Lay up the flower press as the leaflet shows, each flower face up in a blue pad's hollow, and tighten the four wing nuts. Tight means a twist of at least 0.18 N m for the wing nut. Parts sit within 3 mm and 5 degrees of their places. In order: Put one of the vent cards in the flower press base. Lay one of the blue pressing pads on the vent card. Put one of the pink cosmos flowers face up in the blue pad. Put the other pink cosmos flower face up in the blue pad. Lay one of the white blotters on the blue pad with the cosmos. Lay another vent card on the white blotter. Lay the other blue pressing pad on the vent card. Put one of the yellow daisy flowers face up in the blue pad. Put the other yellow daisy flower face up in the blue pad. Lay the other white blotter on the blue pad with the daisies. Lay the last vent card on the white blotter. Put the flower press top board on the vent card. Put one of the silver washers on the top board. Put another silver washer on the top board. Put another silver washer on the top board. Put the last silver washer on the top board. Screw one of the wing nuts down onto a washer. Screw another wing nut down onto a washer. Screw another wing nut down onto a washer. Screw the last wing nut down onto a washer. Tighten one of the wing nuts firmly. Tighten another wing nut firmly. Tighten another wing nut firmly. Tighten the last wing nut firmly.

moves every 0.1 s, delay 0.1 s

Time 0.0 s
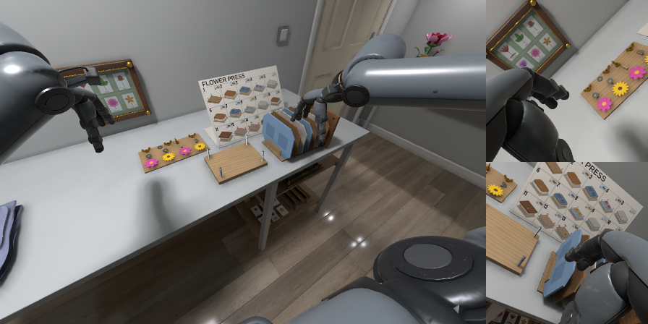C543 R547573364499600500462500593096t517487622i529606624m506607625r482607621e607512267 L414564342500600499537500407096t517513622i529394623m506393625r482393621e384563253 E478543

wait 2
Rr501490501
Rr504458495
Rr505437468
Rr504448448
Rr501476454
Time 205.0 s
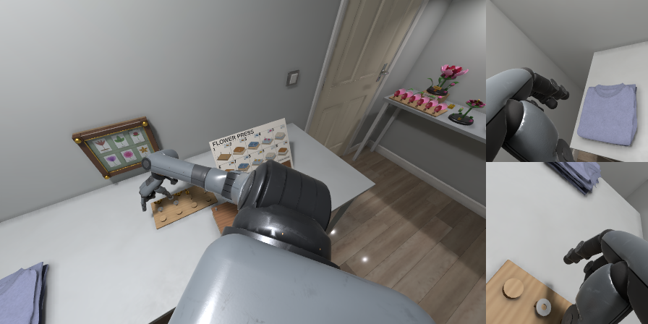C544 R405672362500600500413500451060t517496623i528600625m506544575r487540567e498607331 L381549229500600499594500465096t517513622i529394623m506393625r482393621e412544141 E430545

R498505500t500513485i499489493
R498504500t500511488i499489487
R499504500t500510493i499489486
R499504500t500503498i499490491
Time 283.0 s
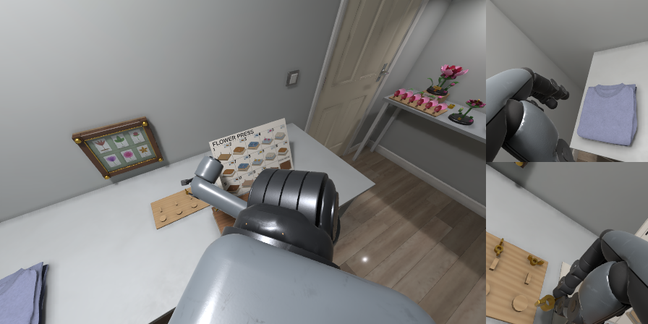C544 R465655374500600501471499596000t515536623i524548624m506545564r486542557e542620298 L381549229500600499594499465096t517513622i529394623m506393625r482393621e412544141 E430545

R553501498499494500500
R553502499500494500500
R552503503500494500500
R551505508499494500500
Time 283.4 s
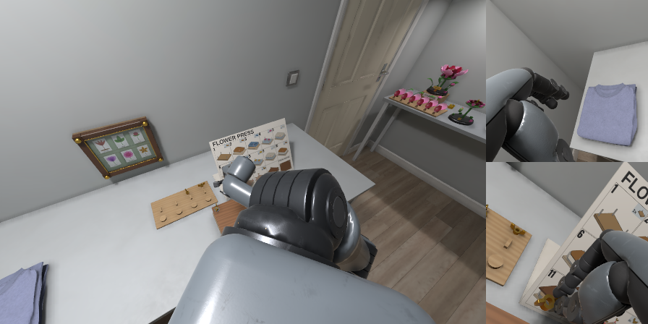C544 R489655373500600501462499593000t515536623i524548624m506545564r486542557e561611288 L381549229500600499594499465096t517513622i529394623m506393625r482393621e412544141 E430545

R550508512499494499500
R549510516500494499500
R540512515500495500500
R526516509500497500500e511487504
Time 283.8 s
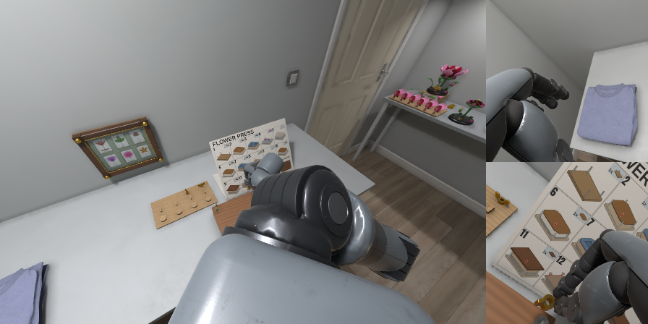C544 R510659379501600500454500589000t515536623i524548624m506545564r486542557e573600285 L381549229500600499594500465096t517513622i529394623m506393625r482393621e412544141 E430545

R513514504500498500500e504495502
R504507501e500499500
hold
hold
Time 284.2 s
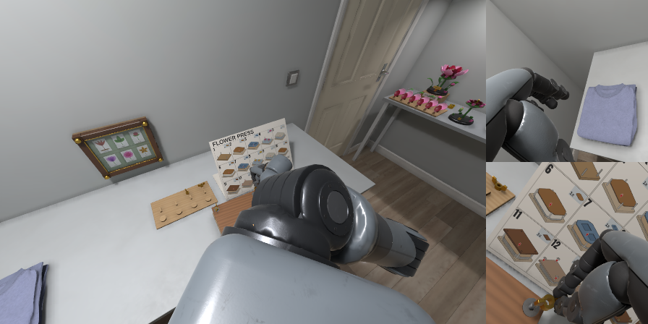C544 R515664380500600500452500587000t515536623i524548624m506545564r486542557e576596287 L381549229500600499594500465096t517513622i529394623m506393625r482393621e412544141 E430545

hold
R499505501501500501500
R497511501502501502500
R497512500502501502500
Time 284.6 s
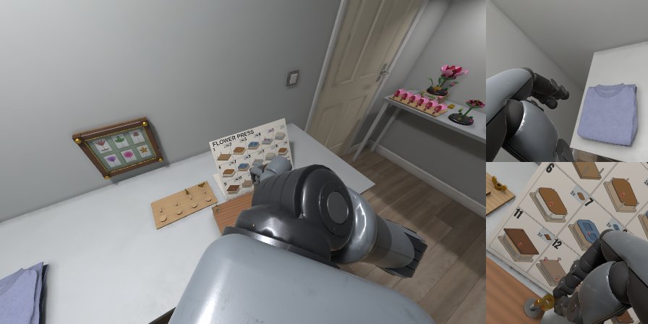C544 R515665381499600501452499588000t515536623i524548624m506545564r486542557e576597286 L381550229500600499594500465096t517513622i529394623m506393625r482393621e412544141 E430545

R498510499
Rt507515495i500493497
R500501500
hold
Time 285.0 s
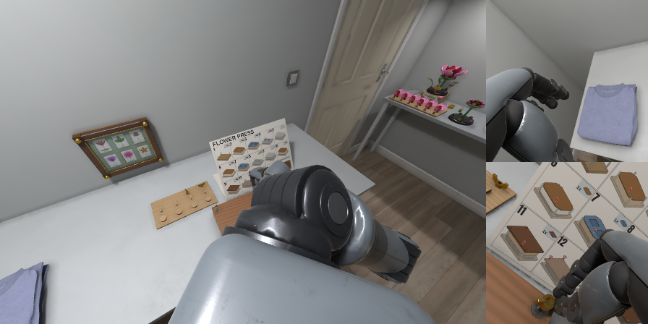C544 R514669380498600502452497588000t516536623i524549624m506545564r486542557e574600285 L381550229500600499594499465096t517513622i529394623m506393625r482393621e412544141 E430545

hold
hold
R500501500
R501502500
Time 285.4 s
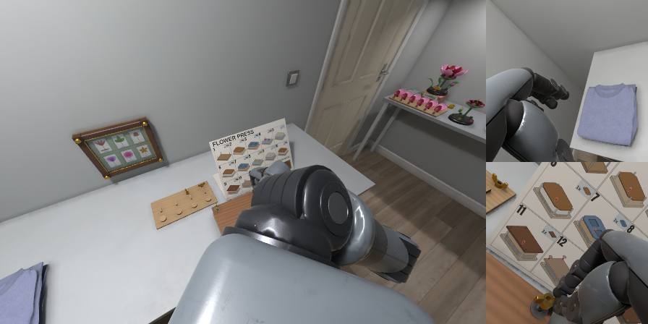C544 R514669381498600502452497588000t516536623i524549624m506545564r486542557e574600285 L381550229500600499594500465096t517513622i529394623m506393625r482393621e412544141 E430545

R501504500
R500505500
R499505500
R500505500
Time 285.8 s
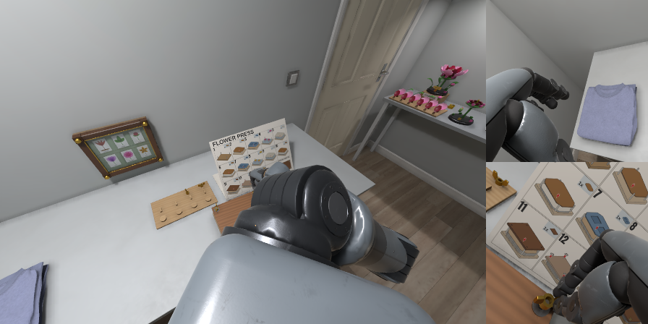C544 R514671381498600502452497588000t516536623i524549624m506545564r486542557e573600285 L381550229500600499594500465096t517513622i529394623m506393625r482393621e412544141 E430545

R500504500
hold
hold
hold
R501501498t503508498i500497499
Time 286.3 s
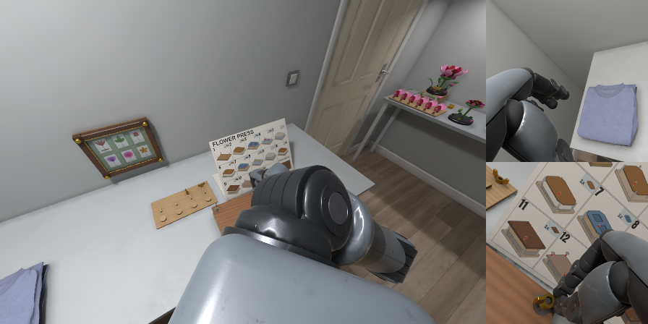C544 R514671381498600503452497588000t516536623i524549624m506545564r486542557e573601285 L381550229500600499594500465096t517513622i529394623m506393625r482393621e412544141 E430545

R502501496t500501500i500501500
R504500493499500499500t500499500
R506499490t500497500i500501500
R507498489t501497500i500501500
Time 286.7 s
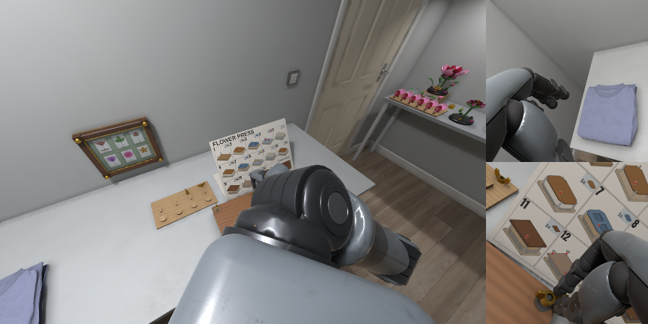C544 R516671379498600502452497588000t516535623i524551625m506545564r486542557e574600283 L381550229500600499594499465096t517513622i529394623m506393625r482393621e412544140 E430545

R507498489t500496500i500501501
R506499492499500499500t500492500i501511500m500499504r500499504
R506500497t501487500i502519498m500500506r500498506
R509501500499500499500t501484500i502523495m500500506r500498507
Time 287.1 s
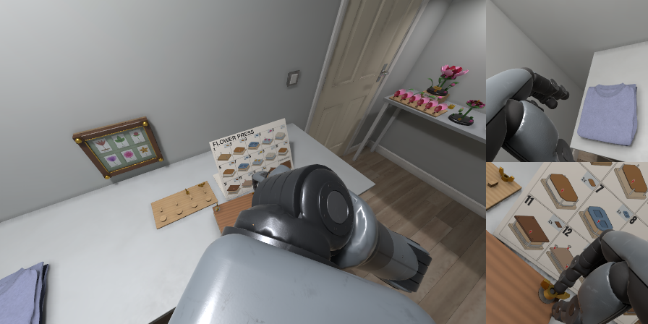C544 R518670376499600502452498588006t516529623i525559626m506544566r487542559e575598281 L381550229500600499594500465096t517513622i529394623m506393625r482393621e412544141 E430545

R511501500i502522496m500500506r500499505
R512500494499500500500t500494500i501507500m500499505r500500504
R512499488t500499500i500498502m500499504
R506499482t500502500i499494503r500500502
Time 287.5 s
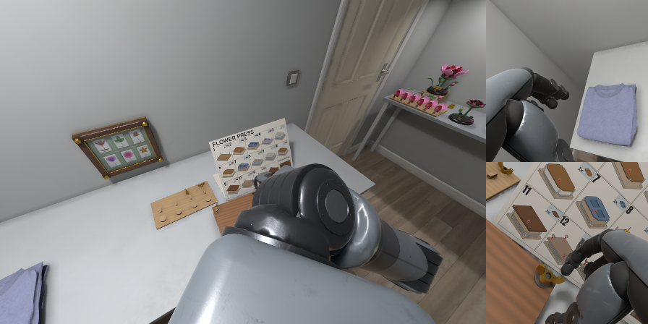C544 R522671374500600500452500588029t517516624i527580623m506544573r487540565e577595280 L381550229500600499594499465096t517513622i529394623m506393625r482393621e412544140 E430545

R498500479i499494501
R488501482t500502500i499494501
R481501489i499494500
R477501500i500494500
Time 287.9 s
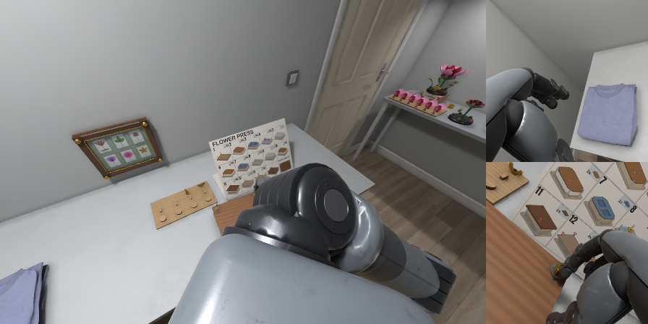C544 R521670367500600501453499588025t517518624i526576625m506543574r487540567e576595273 L381549229500600499594500465096t517513622i529394623m506393625r482393621e412544141 E430545

R478501510
R486501517i500502500 L499500500
R496501521i500504500
R506500518i501505500 L501500502
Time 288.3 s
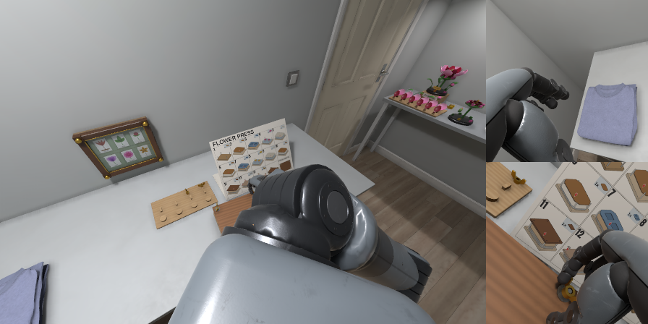C544 R514671372500600500452500588021t517518624i526569625m506543574r487540567e574600277 L381550229500600499594500465096t517513622i529394623m506393625r482393621e412544141 E430545

R512500512i501505500 L501500501
R512500506
R509500502i500503500
R505499500
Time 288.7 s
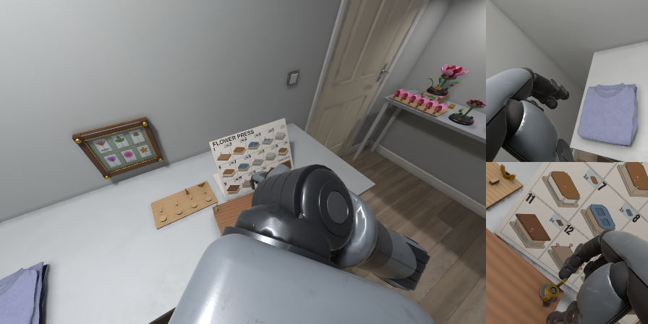C544 R518671376500600500452500588025t517519624i526576625m506543574r487540567e575598282 L381550229500600499594500465096t517513622i529394623m506393625r482393621e412544140 E430545

Ri500499500
Ri500498500
Ri500497500
Ri500496500
hold
R501498499i500495500
R501493499
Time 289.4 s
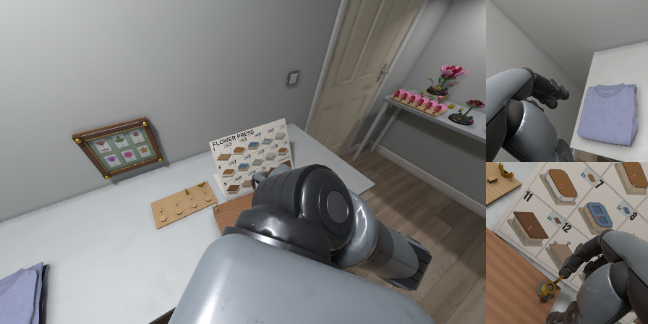C544 R519671376500600500452500588025t517518624i526577625m506543574r487540567e575598282 L381550229500600499594499465096t517513622i529394623m506393625r482393621e412544140 E430545

R500489499i500494500
R500488499
R500491499i500495499
Ri500501500
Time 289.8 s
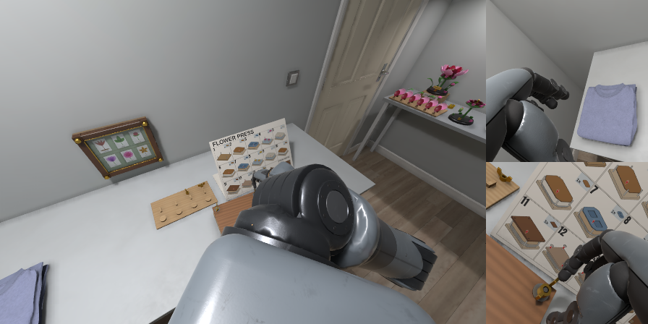C544 R519667376500600500452500588023t517518624i526572625m506543574r487540567e576596281 L381550229500600499594500465096t517513622i529394623m506393625r482393621e412544140 E430545

Ri500503500
hold
hold
R496499500
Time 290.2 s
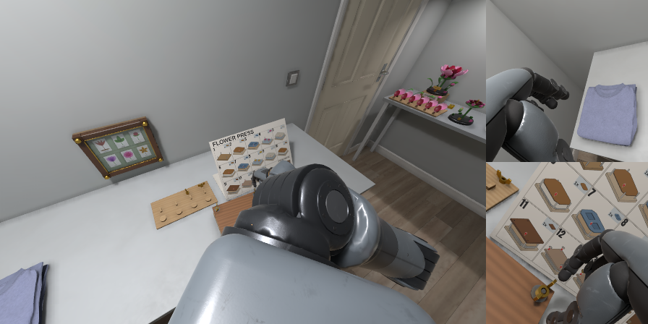C544 R519666376500600500452500588024t517518624i526573625m506543574r487540567e577596281 L381550229500600499594500465096t517513622i529394623m506393625r482393621e412544140 E430545

R492499501
R490500501
R491500501
R495500500
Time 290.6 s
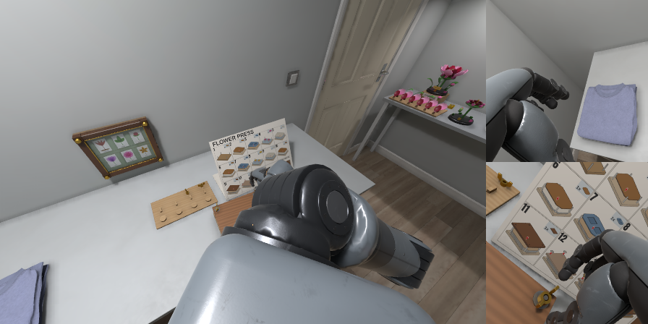C544 R516666377500600500452500588024t517518624i526574625m506543574r487540567e576597282 L381550229500600499594500465096t517513622i529394623m506393625r482393621e412544141 E430545

hold
R500500500
hold
R500500499
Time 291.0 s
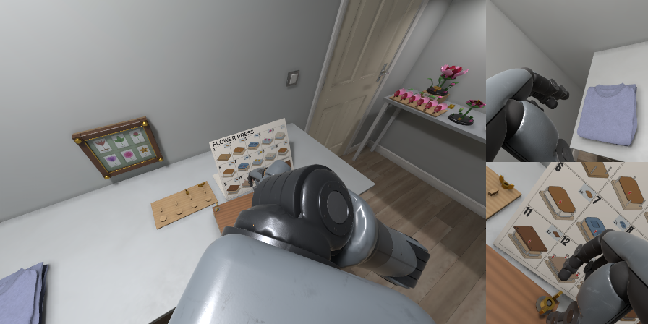C544 R515666377500600500452500588024t517518624i526574625m506543574r487540567e575598283 L381550229500600499594500465096t517513622i529394623m506393625r482393621e412544141 E430545

R501500494
R502501489
R502504489
R502508492
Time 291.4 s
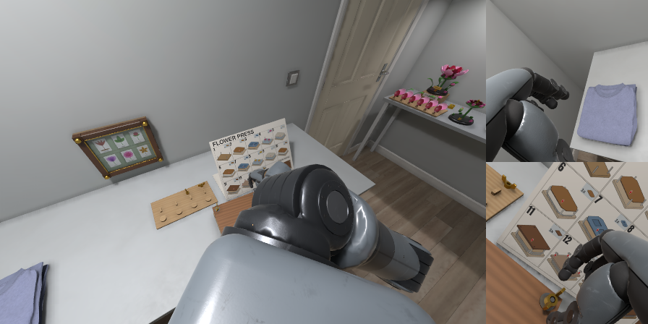C544 R515666374500600500452500588024t517518624i526574625m506543574r487540567e575598280 L381550229500600499594499465096t517513622i529394623m506393625r482393621e412544140 E430545

R501511496
R500511500
R502507506
R506502510
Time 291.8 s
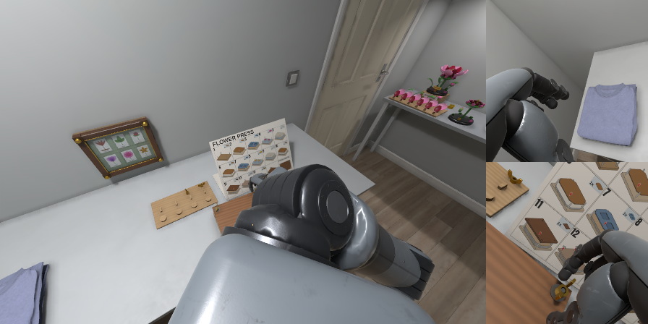C544 R515670372500600500452500588024t517518624i526574625m506543574r487540567e574599278 L381550229500600499594500465096t517513622i529394623m506393625r482393621e412544141 E430545

R514500508
R520500503
R521500494500500499500
R517500485
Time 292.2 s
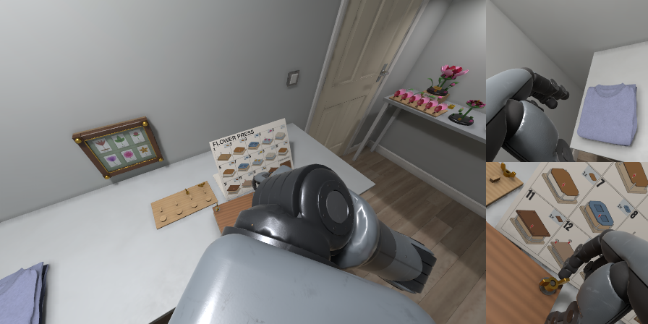C544 R521671375499600500452500588024t517518624i526575625m506543574r487540567e576596280 L381550229500600499594499465096t517513622i529394623m506393625r482393621e412544140 E430545

R507500480
R496500478i500496499
R485500484
R478500493i500496499
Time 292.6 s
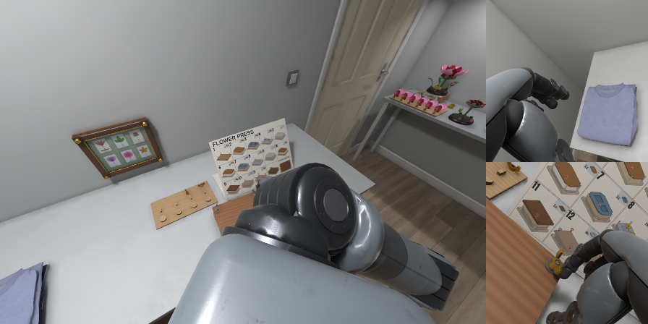C544 R524671367500600500452500588025t517518624i526576625m506543574r487540567e577594273 L381549229500600499594500465096t517513622i529394623m506393625r482393621e412544140 E430545

R478500505i500498500
R482501515
R492501521i500502501 L500500501
R503501522i500504501
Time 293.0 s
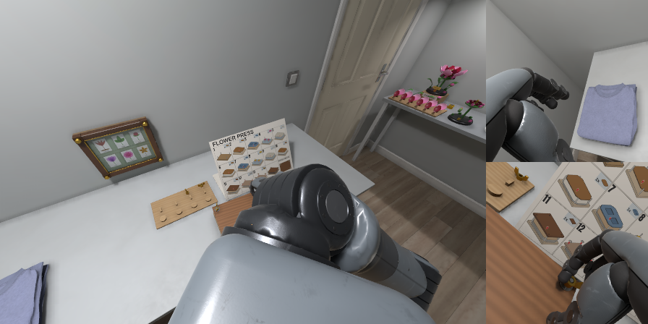C544 R516671369500600500452500588021t517518624i526569624m506543574r487540567e574599275 L381550229500600499594500465096t517513622i529394623m506393625r482393621e412544141 E430545

R514500517i501505501
R522500509i501505501
R523500496i500504500
R519500486
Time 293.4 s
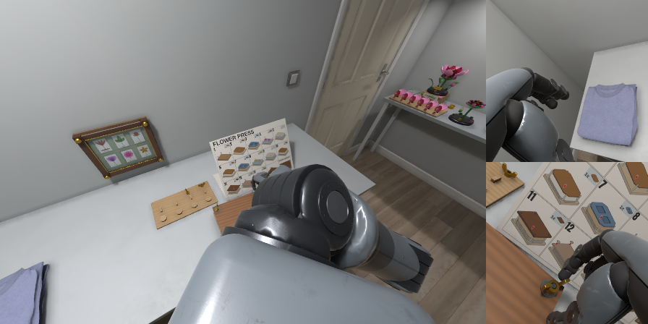C544 R520671375500600500452500588024t517519624i526575625m506543574r487540567e576597281 L381550229500600499594499465096t517513622i529394623m506393625r482393621e413544140 E430545

R509500479
R499500477i500496500
R487500483i500494500
R479501491
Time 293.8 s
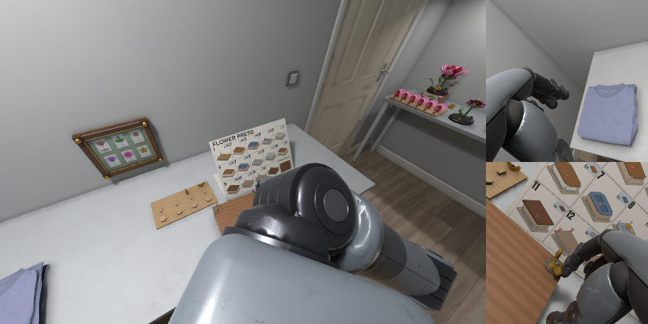C544 R524671368500600500452500588026t517519624i526579625m506543574r487540567e577594273 L381549229500600499594500465096t517513622i529394623m506393625r482393621e412544140 E430545

R478501503i500496499
R480500513
R489500520i500501500
R501501523i500503501
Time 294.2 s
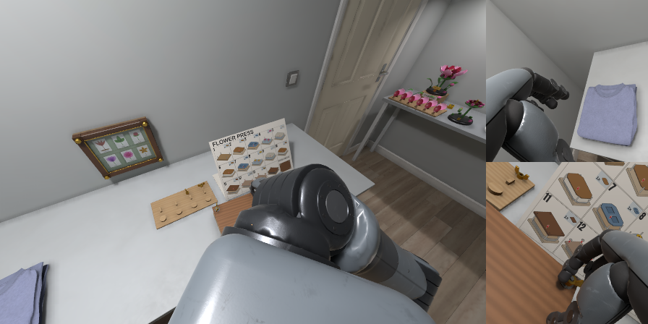C544 R516671368500600500452500588022t517518624i526570624m506543574r487540567e573599274 L381550229500600499594500465096t517513622i529394623m506393625r482393621e412544141 E430545

R513501519i500505501
R521500510
R523500498i500504500
R520500488i500501500
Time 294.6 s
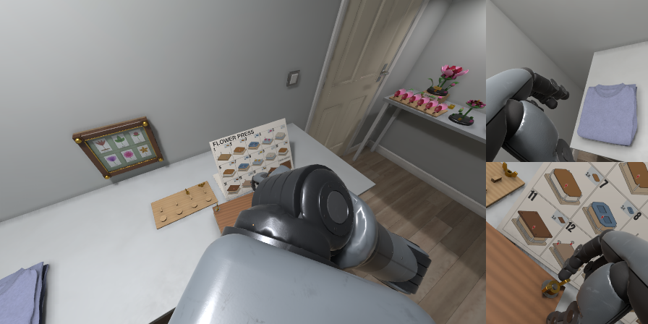C544 R520672375500600500452500588024t517519624i526574625m506543574r487540567e575598280 L381550229500600499594499465096t517513622i529394623m506393625r482393621e413544140 E430545

R511500480
R500500477i500497500
R489500481i500495500
R481500489
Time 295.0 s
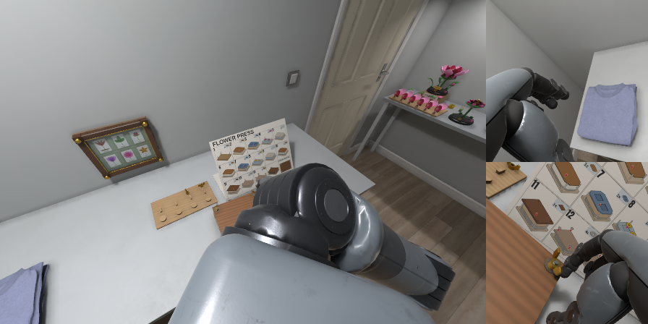C544 R524672368500600500452500588026t517519624i526578625m506543574r487540567e577595273 L381549229500600499594500465096t517513622i529394623m506393625r482393621e412544140 E430545

R477500501i500496500
R479501512
R488501519
R498501523i500503500
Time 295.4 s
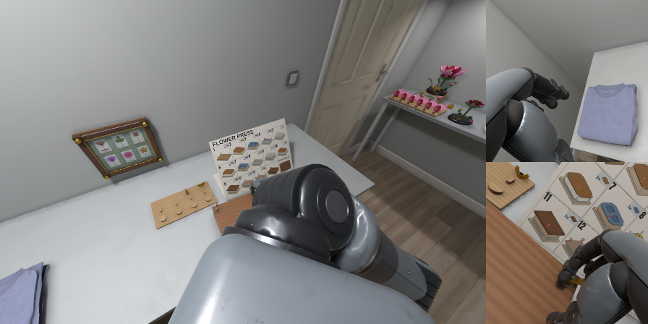C544 R516672368500600500452500588022t517518624i526570625m506543574r487540567e573600274 L381550229500600499594500465096t517513622i529394623m506393625r482393621e412544141 E430545

R508500519i501504500
R515500512i501505500
R516500504
R513499499i500502500
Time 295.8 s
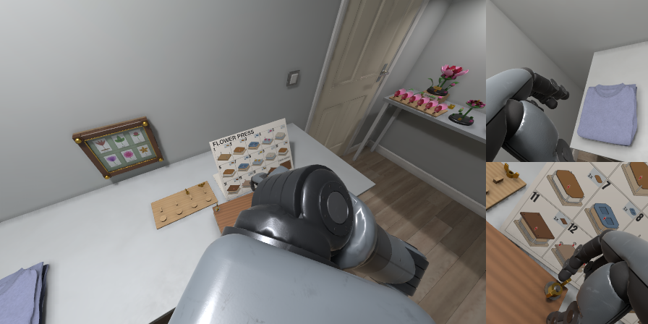C544 R518672375500600500452500588024t517519624i526574625m506543574r487540567e574599280 L381550229500600499594499465096t517513622i529394623m506393625r482393621e413544140 E430545

R508500498
hold
R501500500i500498500 L500500501
Ri500497500
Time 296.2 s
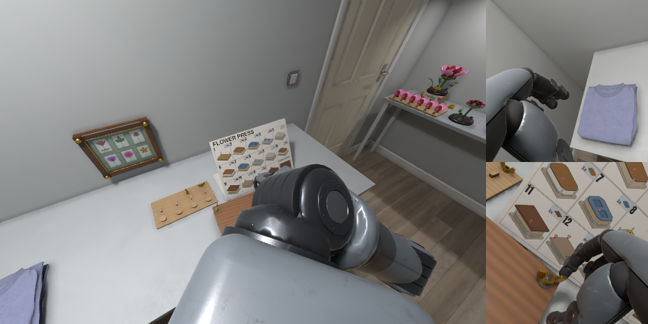C544 R521672375500600500452500588025t517519624i526577625m506543574r487540567e575597280 L381550229500600499594500465096t517513622i529394623m506393625r482393621e412544141 E430545

Ri500496500
R500497500
R499493500i500496500
R496487501i500495500
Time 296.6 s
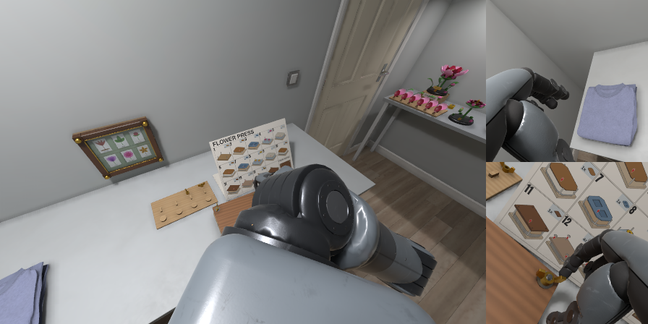C544 R521671375500600500452500588025t517518624i526576625m506543574r487540567e576597279 L381550229500600499594499465096t517513622i529394623m506393625r482393621e412544141 E430545

R492483501
R486487503i500499500
R482493505i500502500
R487497504
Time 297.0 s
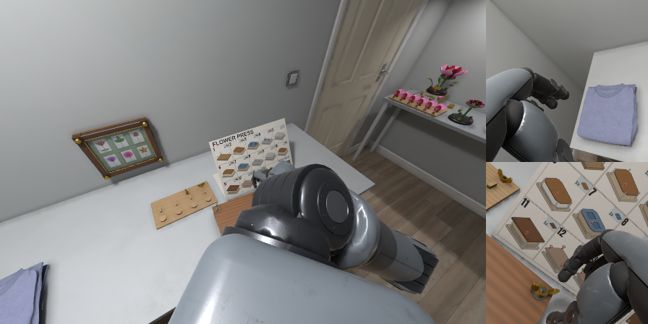C544 R518666376500600500452500588023t517518624i526572625m506543574r487540567e576597281 L381550229500600499594500465096t517513622i529394623m506393625r482393621e412544141 E430545

hold
hold
hold
R493499497500504500500t500503500i500496500
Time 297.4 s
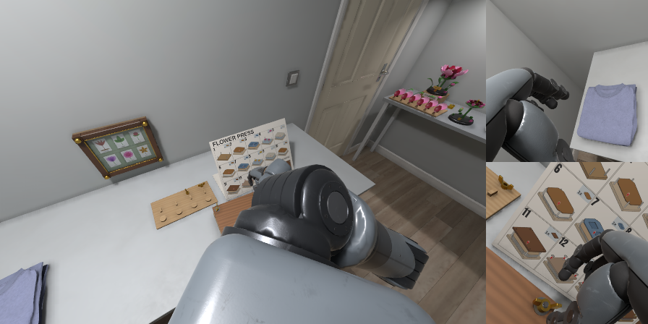C544 R515665377500600500452500588024t517518624i526574625m506543574r487540567e575598282 L381550229500600499594499465096t517513622i529394623m506393625r482393621e412544140 E430545

R485497494500508500500t500508500i499491500
R476495492500512500500t500503500i500496500
R469494490500516500500t500509499i499492498m500500499r500500499e477523493
R466494490500518500500t500501500i500497500m500500501r500500501e481518502
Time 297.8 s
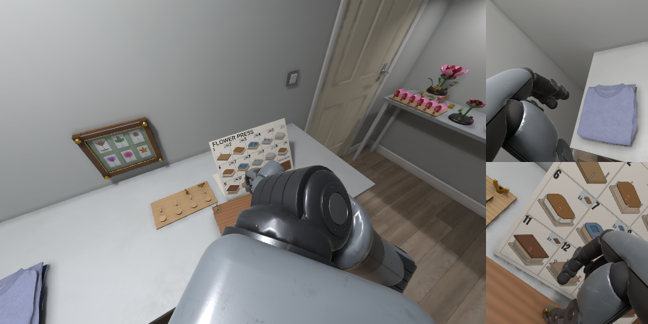C544 R509664374500600500462500592016t517524624i525568625m506543574r487540567e569605279 L381549229500600499594500465096t517513622i529394623m506393625r482393621e412544141 E430545

R466494491501517500500t500503500i500496500r500500501e483515508
R465495493501517500500t500502501r500500501e479516512
R464496495500518500500t500503500i500498500e476517518
R463497497500518500500t500506498i499493498m500500499r500500499e469519518
